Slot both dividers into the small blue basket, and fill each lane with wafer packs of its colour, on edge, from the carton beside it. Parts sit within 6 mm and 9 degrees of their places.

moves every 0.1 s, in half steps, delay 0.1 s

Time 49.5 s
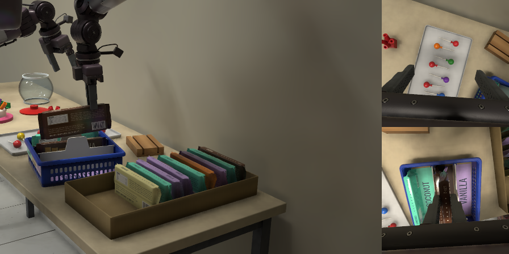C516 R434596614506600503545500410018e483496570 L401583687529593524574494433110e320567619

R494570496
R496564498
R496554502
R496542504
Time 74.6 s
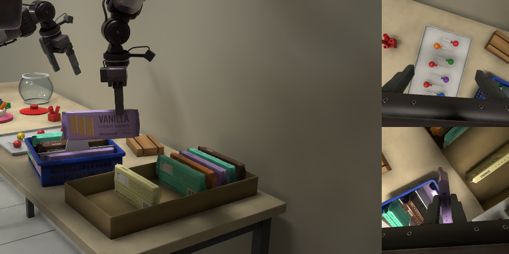C516 R455591591505600501515500401018e481497526 L401583686529593524574494433110e320566619

R435494550500454498500e517502597
R455496533500470500500e508490570
R478498515502486500500e501490536
hold
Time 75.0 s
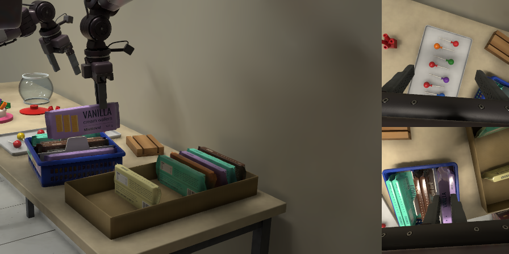C516 R443590601506600503544500410018e485497547 L401583687529593524574494433110e320566619

R498498498
hold
hold
hold
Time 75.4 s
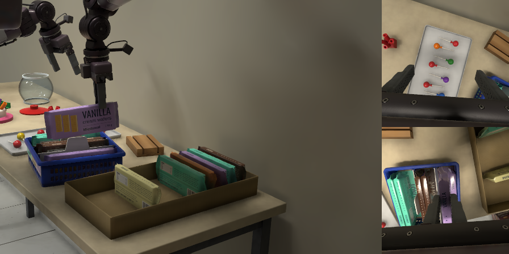C516 R443590601506600504545500411018e485497548 L401583686529593524574494433110e320566619

R490518496
R482538491
R484556492498500500500
R490568496
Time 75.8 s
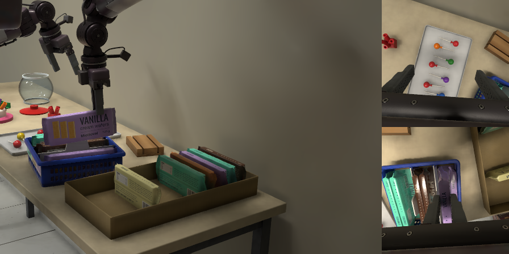C516 R441596600506600503545500411018e485499549 L401583686529593524574494433110e320566619

R494570498
R496566498
R498554496
R498542494
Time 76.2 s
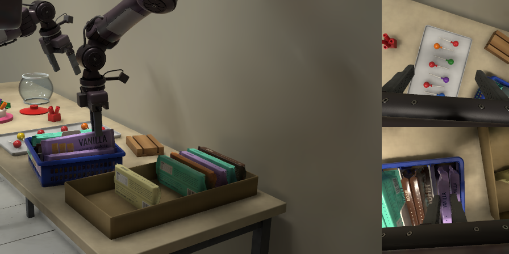C516 R441612600506600503545500410018e484507552 L401583687529593524574494433110e320566619

R500532494
R498524496
R498512498
hold
